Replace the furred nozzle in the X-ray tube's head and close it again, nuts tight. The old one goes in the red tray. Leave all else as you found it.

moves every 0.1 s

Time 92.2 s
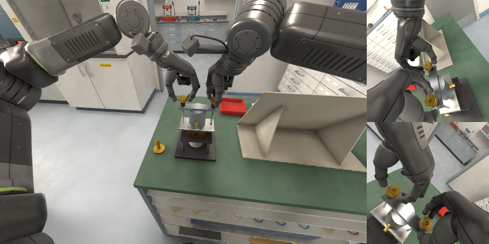C540 R522556341501600500503500600032t515523624i524570625m506570625r490541564l479538558e589519275 L497555345499600500400499496033t514477625i524430625m507430625r490460564l479461559e407530314 E518537

R501498499501559500500r500500502e452477509 L501499499500559500500
R501499499501546500500r500499501 L501499499500546499500
R500499498501525500500r500499501 L501499499500524500500
L501499498
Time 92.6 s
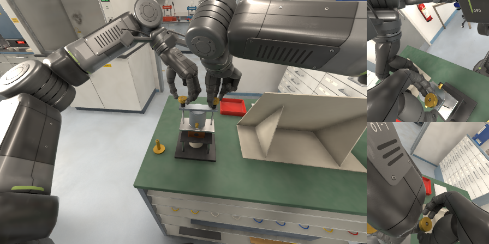C540 R522556341500600501559499581032t515523624i524570625m506570625r490540566l479539559e575513278 L498556345500600500415500553033t514477625i524430625m507429625r490460566l479461560e419534320 E518537

hold
L501499498501500500500
hold
L500499499500500500500
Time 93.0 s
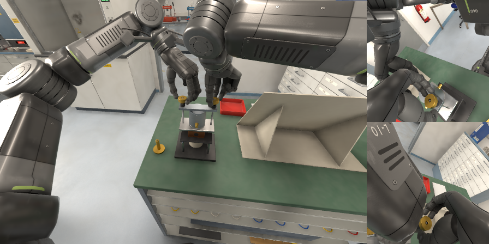C540 R522556341500600501560499580032t515523624i524570625m506570625r490540566l479539559e574513278 L498556345500600500416500554033t514477625i524430625m507429625r490460566l479461560e419534321 E518537

Rt500504500i500497500m501497500 Lt501496500i500503500m500503500
Rt500505500i500496500m501496500 Lt501494500i500504500m500505500
Rt500505500i500496500m500496500 Li500504500
Rt500505500i500496500m500496500 Lt500495500i500505500m500505500
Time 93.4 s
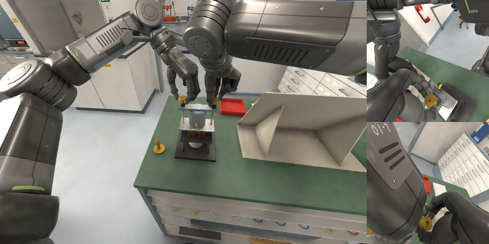C540 R522556341500600500560499580025t515527625i524566625m507567625r490540566l479539559e575513278 L498556345500600500416500554025t515473625i524433625m507433625r490460566l479461560e420534321 E518537

Rt499500500i500496500m500495500 Lt500499500i499500500m499500500
Ri500496500m500501500 Lt500493498i499503499m500503499r500500499l500500499
Rt500506498i499499499m500498499 Lt501486496i499506498m500505498r500500497l500500497
Rt501513497i499497499m500496498r500501498l500501498 Lt501483495i499508498m500508497l501500497
Rt502517495i499495498m499493497r500500497l501500497 Lr500500497
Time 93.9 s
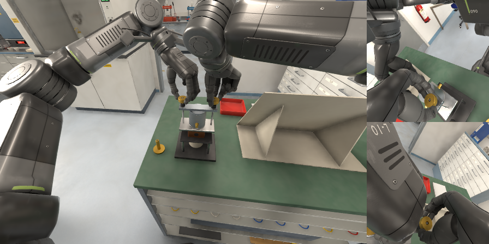C540 R522556341500600500560499580023t515527624i524564625m506566625r490540566l479539559e575513278 L498556345500600500416500554022t515471624i524434625m507434625r490460564l479461558e419534321 E518537

Rt501513497i499495499m499494498r500500497l501501497 Lt501484495i499509498m499508497r500500497l501499497
R501498499500495500500r500500497l501501497 L501499498500495500500
R501498500499475500500r500500497 L501499499500475500500r500500497l500500498e479495490
R501499499499454500500r500500497l500500498 L501499499501454501500r500500497l500500498
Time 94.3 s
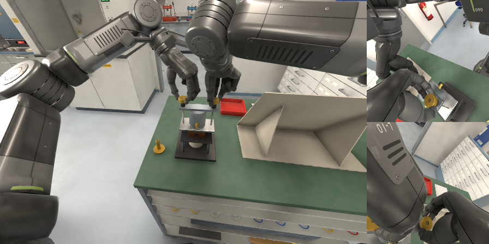C540 R522556341501600500556500583021t515529624i523564625m506566625r490540562l479540555e577513278 L498556344500600500413500550020t515470624i524435625m506435625r491460560l479460554e417533320 E518537

R502499499500441501500r500500497l500500498 L501498499501441500500
R502499499501439501500t501515496i499494498m501494498l500500498e543529492 L501499499501440499500e469482477
R501499500501442501500t501516496r500501497l500501498 L501499499500442499500r499499498l500499499
R501499500500444500500t500518495i499493498m500493498 L501499499500444499500e491471481
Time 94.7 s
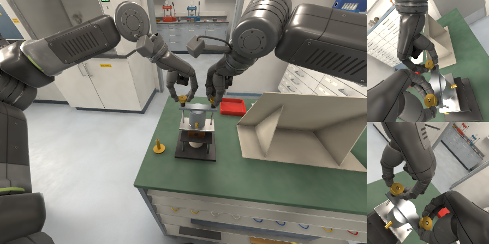C540 R522556341501600500475500597021t516529624i523564625m506565625r491541558l479540552e593523275 L497556345499600501405499469020t514471624i524435625m506436625r490460558l479460552e405526312 E518537

R501499500500445501500t500517495l500501499 L501499499500444499500
R501498500500444501500i499494498r499501499l500501499 L501499499500444500500t503483495r500498499l500499499
R501499500500442501500i499493498 L501499500500442500500e526465495
R500499501500439500500r499501499 L501499500500439500500
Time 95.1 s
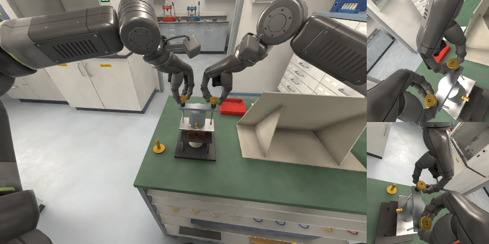C540 R522556341501600500417501555021t517529625i523564625m506564625r490542557l478542551e594535279 L497556345500600500451500413020t514471624i524436625m506436625r490458556l478459551e408515307 E518537

R500499500500437500500r500501499 L501499500500437500500e549461498
R500499500500436500500t498517494 L501499500500436501500
R500499500500449501500 L501499500501449501500
R499499499499471501500 L501499500501471501500
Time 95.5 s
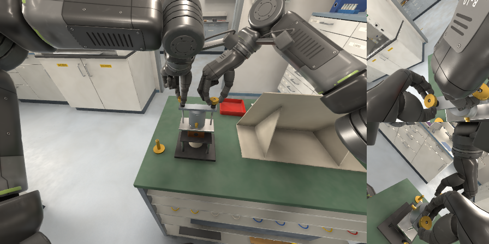C540 R522556342500600501401501487020t517529624i524564625m506565625r490543556l478542551e577538288 L497556345500600500520500402020t514471624i524436625m506436625r490457556l478458551e426502307 E518537

hold
L500499500499498500500
hold
R499499499500500499500t498512497i499494499m500495498 Lt504487497i499505499m500504499
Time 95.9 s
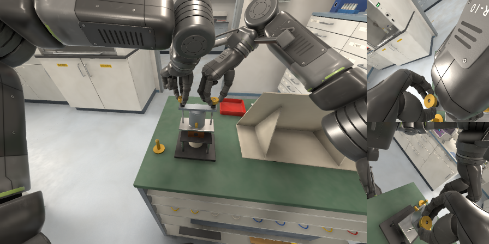C540 R522556341499600500404499471020t517529624i524565625m506565625r490543556l478542551e574538289 L497556345500600501535501406020t513471624i524436625m505436625r490457556l478458551e428502307 E518537

R499499500500502499500t499504499i500498499m500498499 L500499500499502500500t501496499i500502499m500502499
R499499500500504499500t500499500i500501500m500501500 L500499500499505500500t500501500i500499500m500499500
R499499499500510499500t500499500i500501500m500501500 L500499500500510500500t500501500i500498500
R499499499500517499500t500498500i500502500m500502500 L500499499500517500500t500501500i500498500m500498500e485505499
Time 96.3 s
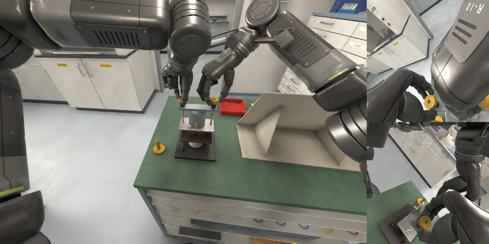C540 R522556342500600500402500480024t517527624i524566625m506566625r490543556l478542551e576538288 L497556345500600501527501404025t513475625i524435625m505435625r490457556l478458551e427502307 E518537

R500499498500533499500t500498500i500502500m500503500 L500499499499532500500t500501500i500497500m500497500
R500498498500548500500t500497500i500504500m500504500 L500499498499547500500t500502499i500496500m500496500e458522499
R500498498500557500500 L500499498500556500500
R499498498500557501500t499498500i500502500r500498502l500499501e534484478 L500499498500558500500
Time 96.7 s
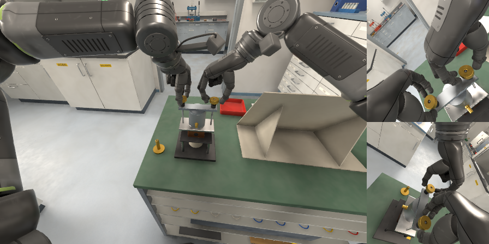C540 R522556341501600500409501540031t517524624i524570625m506570625r490542556l478542551e590538282 L498555344499600500467500406031t513477624i524431625m506431625r490457556l478458551e413509306 E518537

R499499498500557501500r500498506l501498505 L500499499500558500500i500499500r500502502l500501502
R500499498500557501500t498499500r500500505l500499504 L500498500500558499500t501500500m500499500r500502506l501503503
R500499498500556501500r500500503l500499503 L500498499500557499500m501499500r500500505l501502505e488539513
R500499499501556500500r500500502l500500502 L500499499500556499500r500500503l500501503
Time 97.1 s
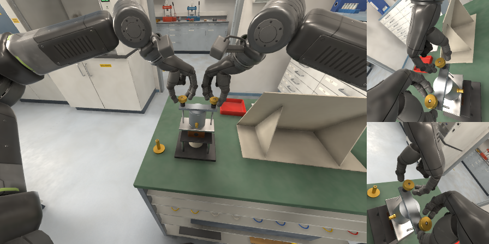C540 R522556341500600500460501592032t515523624i524570625m506570625r490541561l478540555e596529276 L498555345499600500411499454032t514477624i524430625m506430625r490459561l479461555e404523310 E518537

R500499499500558500500r500500502 L500500499500557500500r500500502l500500502
R500499499500559500500r500500502l500500502e465468504 L500499499500558500500t501500500r500500502l500500502
R501498499500559500500r500500502 L501499499500559500500r500500502
R501498499501558500500r500500502l500500502 L501499499500558499500r500500502l501500502e539508521
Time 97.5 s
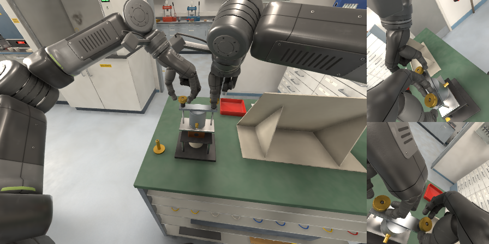C540 R522556341500600500526500597032t515523624i524570625m506570625r490541564l478540557e584517277 L497556345499600500402499518032t515477624i524430625m506430625r490459563l478461557e411532317 E518537

R501498498501542500500r500500502 L502499499500543499500r500500502
R500499498500521500500l501500501 Ll500500502
Rr500499501 L501498498r500501501
Rl501499501 Lr500501501l500500501
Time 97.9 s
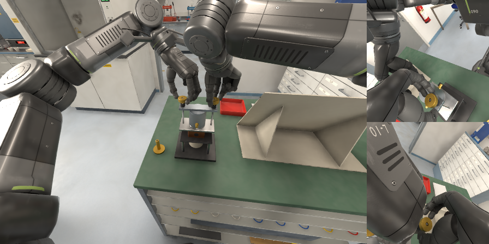C540 R522556341500600500559500580032t515523624i524570625m506570625r490541566l479540559e575514278 L498556345500600500415500553032t515477624i524430625m506430625r490459565l478461559e419533320 E518537

R500499497500500500500
hold
R501499499
hold
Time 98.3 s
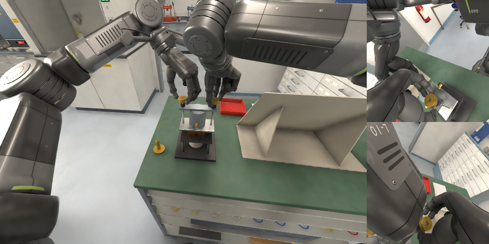C540 R522556341500600500559500580032t515523624i524570625m506570625r490540566l479539560e575514279 L498556345500600500415500553032t515477624i524430625m506430625r490460566l479461560e419533321 E518537

L501499498
L501499497
hold
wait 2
Rt500504500i500495500m501496500 Lt500497500i500504500m500504500
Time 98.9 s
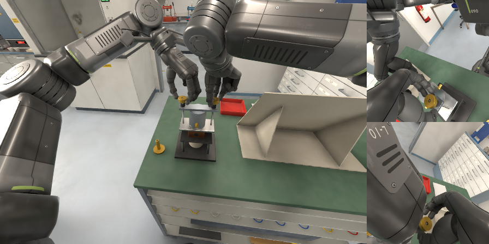C540 R522556341500600500559500580032t515523624i524570625m506570625r490540566l479539560e575514279 L498556344500600500415500553032t515477624i524430625m506430625r490460566l479461560e419533320 E518537

Rt500505500m501495500
Rt500505500i500495500m500495500 Li500505500m500504500
Rt500499500i500494500m500495500 Lt500497500i499505500m500504500
Rt500499500m500499500 Lt500497501i499500500m500504501
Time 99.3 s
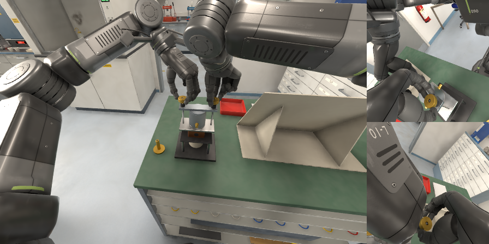C540 R522556341500600500559500580024t515526625i524565626m506566626r490540566l479539560e575514279 L498556344500600500415500553025t515474624i524434625m506434625r490460566l479461560e419533321 E518537

Rt500502499i499499499m500499499 Lm500499500
Rt500511498i499498499m500496498r500500499l500500499 Lt500497499i500504499m500502499
Rt501515496i499495498m499494497r500500497l500500497 Lt501491497i499508498m500504497r500500497l501500498
R500499498500491500500t501513497m499494498l501500497 L501499499500492501500t501491497m499506498
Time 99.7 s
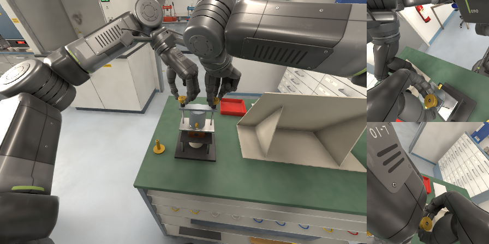C540 R522556341500600500559500580022t515527624i524564625m506565625r490540565l479539558e575514279 L498556344500600500415500553023t515472624i524435625m507435625r490460565l479461559e419533320 E518537

R501499499500470500500r500500497 L501499499500471501500t501490497i499508498m499507498r500500497l501500497
R501499499500451500500r500500497l501501497e543515490 L500498499501451500500t501490498r500500497l501500497
R502499498500442500500t500512497i499495499m500494498 L500498499501441500500t501488497i499508498r500500497
R501499498500440500500t499515496i499494498m500493498r500500497l500500498 L500498499501439499500t501486497i498509498m500507498r500500497l500500498e470477475
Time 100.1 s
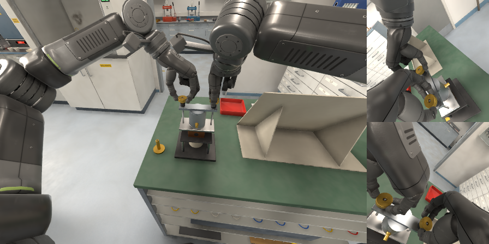C540 R522556341501600500510500599021t517528624i524563625m506564625r490540561l479540555e587519276 L498556344499600500400499503021t515472624i524435625m506436625r490460561l480461555e409531315 E518537

R501499499500441501500t499516495i499493498m500492497r500500497l500500498 L501498499500441499500t502485496i498510497m500508497r500500497l500500498
R502499499500442501500l500500498 L500498499501442499500l500500498e492469481
R502499500500442501500r500501498l500501498 L500499499500443500500r500499498l500499498
R501499500500443501500i498493498 L501499499500443500500
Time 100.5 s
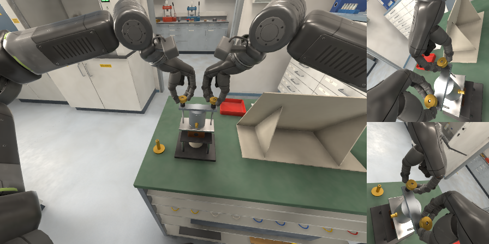C540 R522556341501600499438501578020t517528624i524563625m506564625r491540558l479540552e596531277 L497556345499600500426499433021t515472624i524436625m506436625r491460558l479461553e405520309 E518537

R501499501500441501500 L501499499500441500500e529464495
R501499501500439501500t497516495r499501499l500501499 L501499499501439500500r499499499l500499499
R501499500500437501500e456507523 L501499499501437500500e550462497
R500499500500438501500 L501498499500438500500e556465497
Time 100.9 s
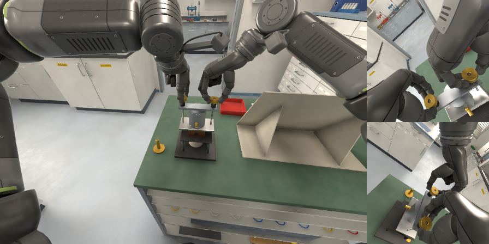C540 R522555341501600500402501521020t518528624i524563625m506564625r490541557l479541551e586539285 L497555345500600500486500401021t515472624i524436625m506436625r490459557l479460552e418507307 E518537

R500499500500456501500t496516495r500501499 L501498499500456500500i499509498r500499499l500499499
R499499500500478500500 L501498499500478500500e523487496
hold
L500499499500499500500
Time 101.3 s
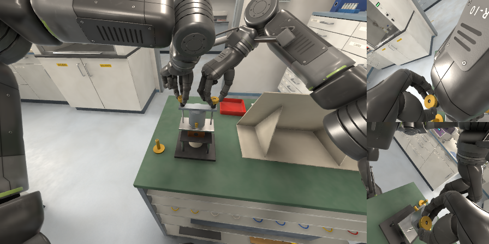C540 R522556341500600500404500471020t516528624i524564625m506564625r490542556l478541551e574537288 L497555345500600500536501407021t514472624i524437626m506437625r490458556l478458551e429500305 E518537

Lt502488497i499506498m500505498r500499499
Lt502489497i499505498m500504498
R499499499500501500500t498509498i499495499m500496499r500501500 L501499499500501500500t501493498i499503499m500503499
R499499499500503500500t500502500i500499500m500499500r500501500 L501499499500503500500t500499500i500501500m500501500r500501500
R500499499500506500500t500499500i500501500m500501500r500499500 L500499499500506500500t500501500i500499500m500499500
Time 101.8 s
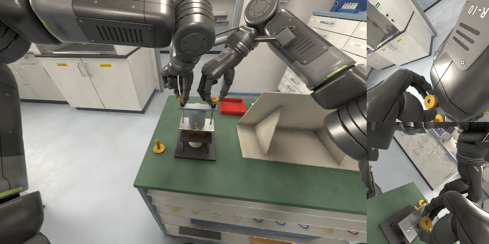C540 R522555341500600500404500472022t516527624i524564626m506564625r490543556l478541551e575537288 L497555345500600501534501406022t514473624i524436625m506436625r490457556l478458551e429500305 E518537

R500499499500511500500t500499500i500502500m500502500r500499500 L500499499500511500500t500501500i500499500m500499500
R500499499500521500500t500499500i500502500m500502500 L500499498499521500500t500501500i500498500m500498500
R500499499500538499500t500498500i500502500m500503500 L500499498499537500500t500502500i500497500m500497500
R500499499500551499500t500497500i500503500m500503500e544497480 L500499498500551500500t500504500i500496500m500496500e455526501
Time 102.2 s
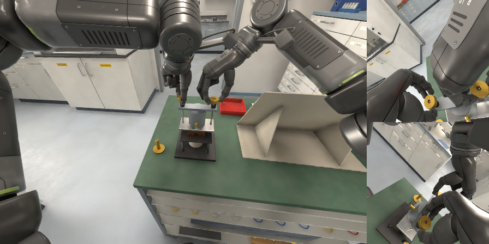C540 R522556341501600500400501500026t516525624i524567626m506567625r490542556l478541551e583538285 L497555344500600499507499400027t514475624i524434625m506434625r490458556l478458551e421504306 E518537

R500498498500557500500 L500499498500557500500t500503500
R500498497500558501500t500499500i500503500m500502500r500499502l501498502 L500498498500558500500t501500500i500497500m500498500r500501504l500501503
R500499498500558501500r500499506l500498505 L500499499500558499500t501499500r500501503e470536505
R500499499501556501500t499500500m501501500l500499504 L500499500500556499500m500499500r500501507l501502506e481538510
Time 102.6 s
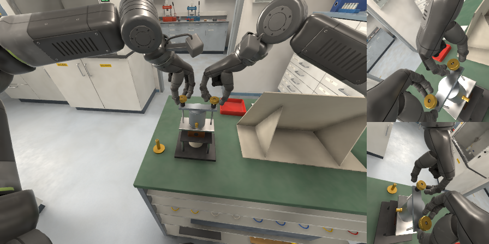C540 R522556341501600500427501569032t516523624i524570626m506569625r490541559l479540553e595533277 L498555344499600500437499423032t514477624i524430625m506431625r490459559l478459553e406516307 E518537

R500499499501556501500l500500503 L500499500500556499500i499499500
R500498499500556501500r500500502 L500499500500556500500r500500503l500500503
R500499499500557501500m500501500r500500502l500500502e471466501 L500499499500557500500r500500502l500500502
R500498499500559500500r500500502 L501499499500559500500r500500502l500500502
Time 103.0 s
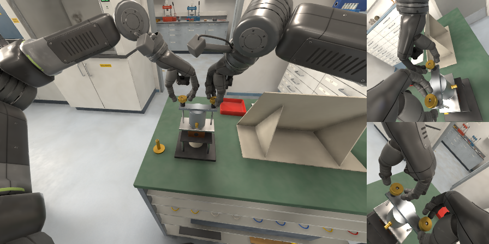C540 R522556341500600499493501600032t515523624i524571626m506570625r490540563l478539556e591520275 L497555345499600500401499486032t515477624i523429625m506430625r490460563l478460558e406528313 E518537

R500498498501559500500r500500502l500500502 L501499499500560499500
R500499498500554500500r500500502e453481509 L501499499500554499500r500500502
R501499498500536500500l501500502 L501499498500535499500
L501499498500515500500
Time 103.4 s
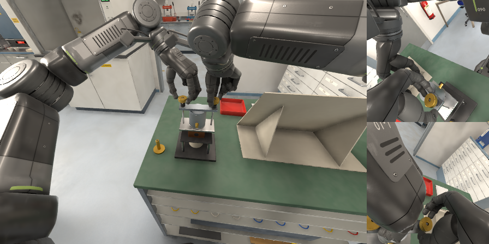C540 R522556341500600500554500584033t515523624i524571626m506571625r490540565l478539558e575512277 L498555345500600500412500548032t515477624i523429625m506430625r490460566l478461559e419533320 E518537

hold
hold
hold
R500499499500500500500
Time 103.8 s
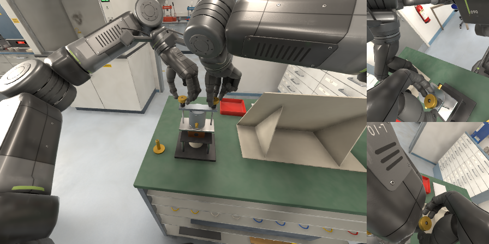C540 R522556341500600500559500581033t515523624i524571626m506571625r490540566l479539559e574512278 L497555344500600500415500553032t515477624i523429625m506430625r490460566l478461559e419533321 E518537

hold
L501499499
L501499499
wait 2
Rt500503500i500495500m500497500 Lt500497500i500504500m500503500
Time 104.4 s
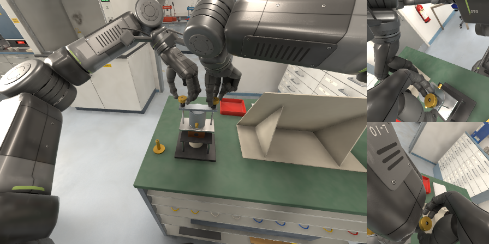C540 R522556341500600500559500580033t515523624i524571626m506571625r490540566l479539559e574512278 L498556345500600500415500553032t515477624i523429625m506430625r490460566l478461559e419533321 E518537

Rt500505500i500494500m500495500 Lt500495500i500505500m500505500
Ri500493500m500495500 Li500505500
Rt500504500i500493500m500495500 Lt500496500i500506500m500505500
Rt500499500i500493500m500495500 Lt500496500i500501500m501500500
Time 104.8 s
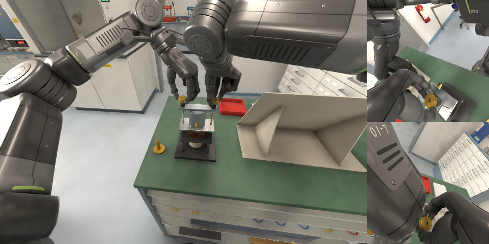C540 R522556341500600500559500580023t515527625i525563626m506565626r490540566l479539559e574512278 L498556345500600500415500553024t515473624i524434626m506434626r490460566l478461559e419533321 E518537

Rt500504499i499497499m500498499 Lt501496499i500503499m500502499
Rt501512497i498495498m500496498r500500498l500500498 Lt501490497i499506498m500505498r500500497l501500498
Rt502519495i498493497m500494497r500500497 Lt502484495i499509497m499508497
R500499498500495500500i499492497l501500497 L500499498501495500500i499509497m500508497r500500497l501500497
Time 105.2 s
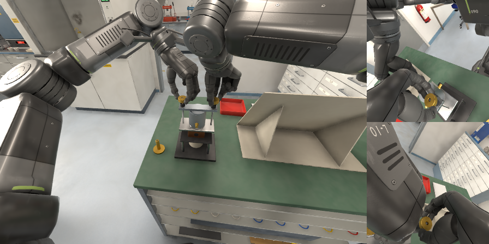C540 R522556341500600500559500580021t515528624i524563626m506565625r490540564l479539558e574512278 L498556345500600500415500553022t515471624i524434626m506435625r490460564l479461558e419533321 E518537

R501499499500475500500t501518495i499490497m499492497r500500497 L500499498501475501500t502484496i499510497m500508497r500500497e479496490
R501499499500453500500r500500497l501500498 L500498498501454501500l500500498
R501499499500441501500l500500498e548524491 L500498498500442500500r500500497l500500498e462486478
R501499499500439501500r500500497l500500498 L501498499500439499500r500500497l500500498
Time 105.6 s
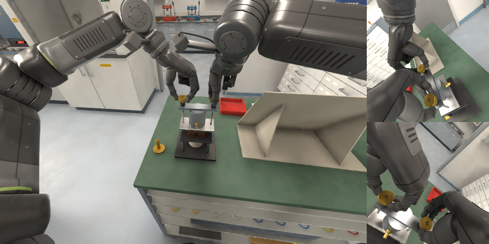C540 R522555341500600499514501599020t515528624i525562626m506564625r490540561l479540555e586517275 L497555344498600500400498508021t514471624i525435625m506435625r491460561l479460555e409530315 E518537

R501499499501441501500 L501498499501441499500e478475477
R501499499501443501500r500501497l500501498 L501499499501443499500t504484495r500499497l500499498
R501499499500445500500 L501499498501444499500e502468485
R501499500500444500500 L502499499500444499500
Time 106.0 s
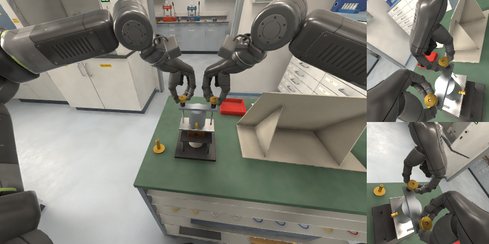C540 R522556341501600499435501576020t515528624i525562626m505564625r491541558l479540553e596529276 L497556345499600500429500430021t515471624i525435625m506436625r491459557l479459552e404521308 E518537

R501499500501442500500i498491497r499501498l500501498 L502498499500442500500r499499499l500499499e526463494
R501499500500439501500 L502499499500439500500
R501499500500438501500 L502498499501438500500e548461497
R501499500500437500500r500502499 L502499499501437500500i498509498m500506498r500499499l500499499
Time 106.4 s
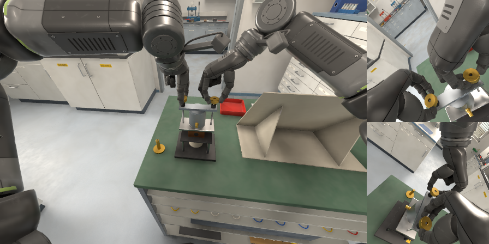C540 R522555342500600500400500507020t515528624i524563626m505563625r490542556l478541551e587538284 L497556345500600500500500400021t514472624i524435625m506437625r490458557l478459552e416507307 E518537

R500499499501449500500 L501497500501449501500
R500500499500471500500 L501496500500471501500
hold
R500499499 L501496500
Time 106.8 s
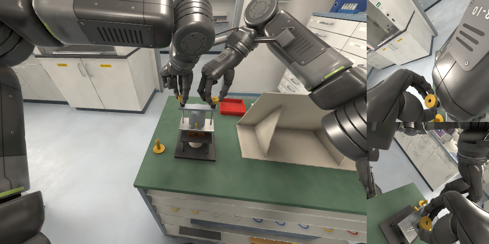C540 R522556341499600500404499471020t515528624i525563626m505564625r490543556l478541551e574538289 L497555345500600501536501407021t514472624i524436625m506437625r490458556l478458551e428501306 E518537

hold
hold
R500499499500503499500t500509498i499495499m500497499 L501498499500502500500
R500499499500505499500t500499500i500499500m500499500 L501498499500505500500
R500499499500510499500i500501500m500501500 L501498499500510500500e491501498
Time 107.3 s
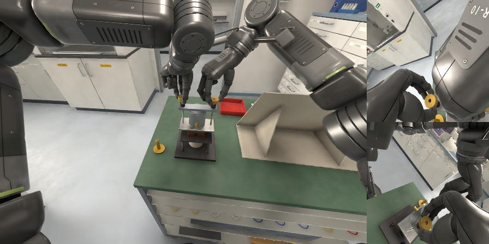C540 R522556341499600500404499473021t515527624i525564626m505564625r490543556l478541551e575538288 L497555345499600501534501406021t514472624i524436625m506437625r490458556l478458551e428501306 E518537

R500499499500517499500t500499500i500501500m500502500 L502498499499518500500t505482494m500504498r500499500
R501499499500533499500t500499500i500502500m500503500 L501498499499533500500
R501499499500548500500t500498500i500503500m500503500e544501482 L501498499499548500500e457524501
R501499499501556500500t500495500i499507499m500504500r500498504l500500502 L501498500500557500500
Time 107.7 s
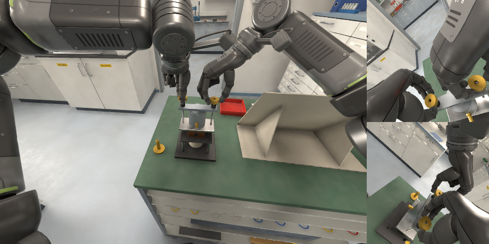C540 R522556341501600500401501512026t516525625i525566626m505567625r490543556l478541551e586539284 L497555344499600500496500400021t516472624i524436626m506437624r490457556l478458551e418506306 E518537

R500499498501559500500t500497500i499505499l500499503 L502498499500560500500t503483495
R500499498501558501500t500499500m501502500r500498507l501498506e523477480 L502498499500559499500e476526503
R500498498500557501500r500500504l500499504 L501498499499557499500e478535507
R501498498500556501500r500500504l500500503 L501497499500556499500e489542515
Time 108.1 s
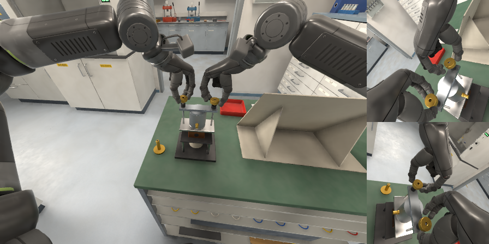C540 R522556342501600500430501571033t515522625i524571625m506570625r490541561l479540555e596531276 L498555345498600500434499425021t516472624i524435626m506437624r490457556l478458551e406518307 E518537

R501499498500556501500l500500502 L500499499500556499500
R501498499501557501500r500500502e476466499 L501499499500557500500
R500498499501558500500r500500502l500500502 L501499498500559500500t502483495
R500498498500559500500 L501499498500559500500
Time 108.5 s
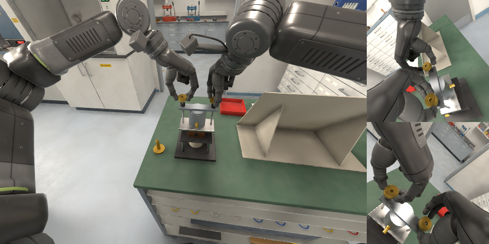C540 R522556341500600500507500600033t516523625i524571625m506570625r490541565l478540558e588519275 L497555345499600500400499500021t516471624i524435626m506437624r490457556l478458551e408530315 E518537

R500499499500557500500r500499501l501500501e451479510 L501499498500557499500e539510521
R501499498500542500500 L501499498500542499500
R501499498500520500500l501499500
R501499497500506500500 Lt501486496m500504499
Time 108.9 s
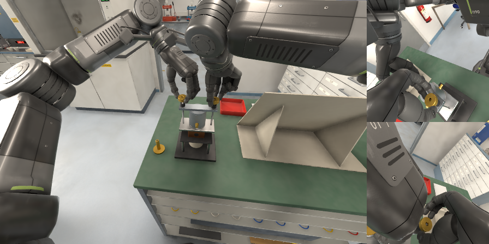C540 R522556341500600500558500582033t516523625i524571625m506570625r490540566l479540559e575513278 L498555344500600500415500552021t516471624i524434626m506436624r490457556l478458551e420533320 E518537

Lt501489498i498508498m500503500
L500499498500500501500t501487497i498509497m500504499
Lt502485496m500505498
R500499499 Lt503487496m500504498
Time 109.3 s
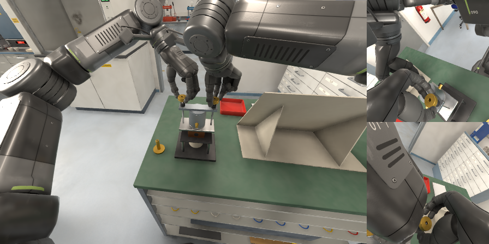C540 R522556341500600500560500580033t516523625i524571625m506570625r490540566l479539559e575513278 L498555344500600500415500553021t514471624i523435626m506436625r490457556l478458551e420533321 E518537

Rt499505500i500496500m500496500 Lt503484495i499510497m500506498
Rt499506500m500495500 Lt503485496i499509498m500505499
Ri500496500m500495500 Lt502488497i499508498m500504499
Rt500500499i500496500m500495500 Lt503487496i498509497m500505498
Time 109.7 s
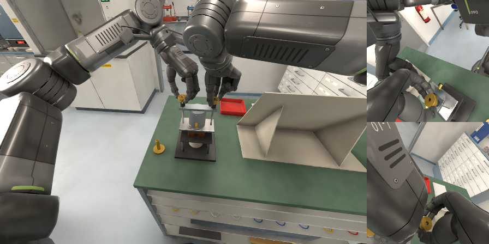C540 R522556341500600500560500580025t515526625i524567625m506566625r490540566l479539559e574513278 L497555344500600500415500553021t515471624i524434626m506436625r490457556l478458551e420533320 E518537

Ri500496500m500499500 Lt503485496i498510497m500506498
Ri500496500 Lt503484496i498511497
Ri500496500m500501499 Lt503484495m500506498
Rt500499500i500495500
